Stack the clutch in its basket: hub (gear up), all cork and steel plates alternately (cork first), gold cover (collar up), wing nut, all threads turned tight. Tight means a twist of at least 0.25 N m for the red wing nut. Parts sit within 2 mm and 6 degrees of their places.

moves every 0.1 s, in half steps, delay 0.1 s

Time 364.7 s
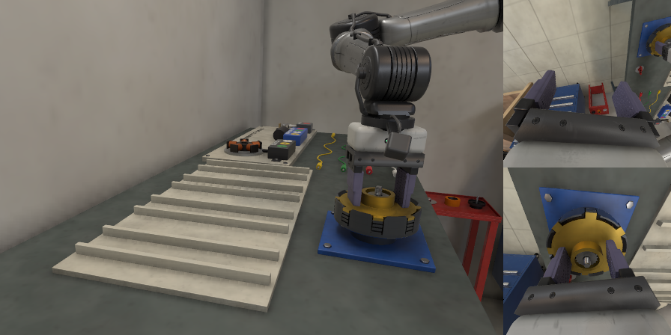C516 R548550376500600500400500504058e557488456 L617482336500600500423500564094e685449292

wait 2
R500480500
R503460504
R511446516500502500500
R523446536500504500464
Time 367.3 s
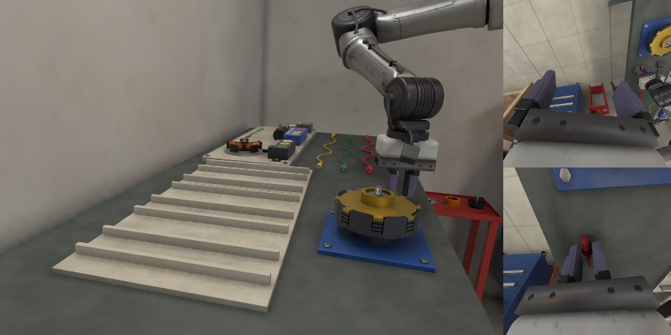C516 R571560409500600500401500517011e564481484 L617482336500600500423500564094e685449292

hold
hold
hold
R500480500
R500458500
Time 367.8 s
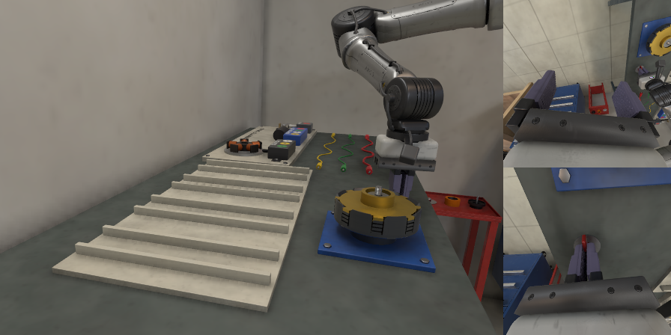C516 R571560409500600500401500517005e564481484 L617482336500600500423500564094e685449292

R498428500
R495406497500498500500
R486404478502486498500
R474418458502474498500
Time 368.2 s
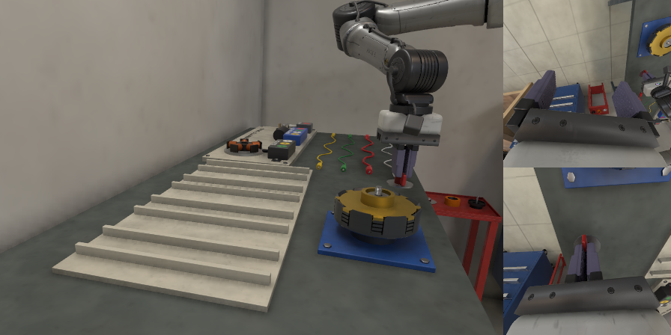C516 R571546409499600500401499516005e564475487 L617482336500600500423500564094e685449292

R463446444500466500500
R461472440498462500500
R461490440500462500500
R458498438500462502500
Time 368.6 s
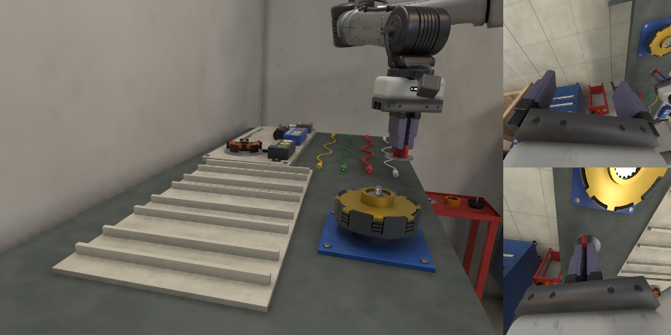C516 R564533398500600500400500493005e561476480 L617482336500600500423500564094e685449292

R458500438500462502500
R461500440498462500500e485512442
R461504442498462500500e488510443
R464508446500466502500e490510443
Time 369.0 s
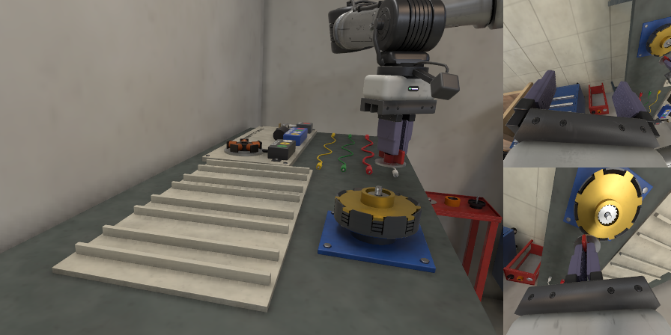C516 R555533385500600500406500465005e557480467 L617482336500600500423500564094e685449292

R472514458500474502500e492506459
R483516473498482500500e497510472
R492512489e500508488
R498504498
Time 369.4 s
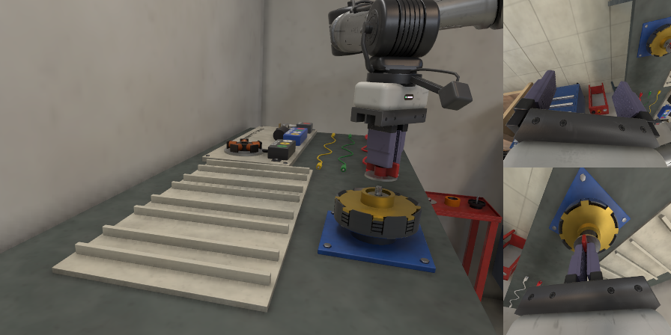C516 R549536376500600499416500446005e556482457 L617482336500600500423500564094e685449292

hold
hold
R500508500
R500516502
R500518502
